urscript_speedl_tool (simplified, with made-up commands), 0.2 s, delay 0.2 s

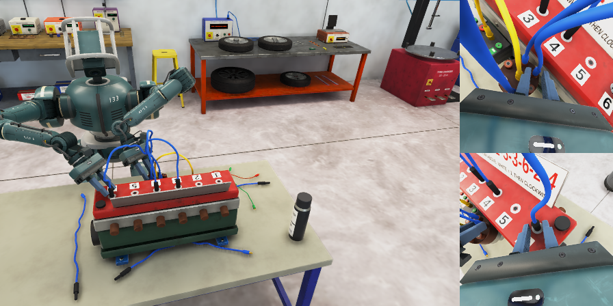R -375 703 828, 67 69 -29, -37 -3 -93, 25. L -271 740 960, 55 70 -45, -60 -5 -80, 22. Base. Camera 954, 3 54 84, 100 -5 0

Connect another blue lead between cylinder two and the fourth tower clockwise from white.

right: speedl(in_tool([-0.040, 0.004, -0.073, -0.01, 0.03, -0.01]), a=5)
right: rq_move(197)
left: speedl(in_tool([-0.038, 0.015, -0.137, -0.01, 0.04, -0.01]), a=5)
left: rq_move(204)
set_base([0.000, 0.000, 0.00])
